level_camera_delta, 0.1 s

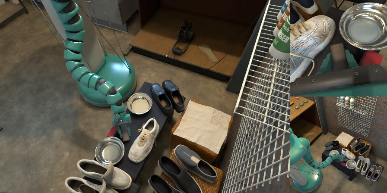R -196 1060 440, 15 77 -63, -97 0 -24, 41. Camera 1094, -6 83 56, 100 7 0

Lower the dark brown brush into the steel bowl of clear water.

R500487501500500500494
